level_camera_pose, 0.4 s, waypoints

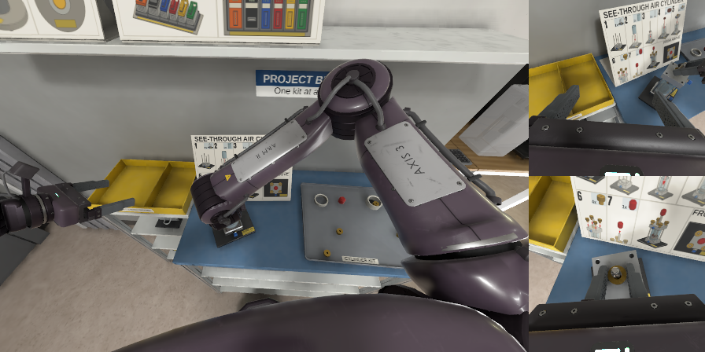R -131 518 321, -20 78 60, 95 0 31, 28. L -402 394 275, 42 57 70, 86 0 -51, 110. Base. Camera 703, 0 76 65, 100 0 0
R467629330480578560595500531028 L400599319542557570586500449110 B500500500

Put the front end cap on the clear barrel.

R467632330480578560595500531000 L400598319
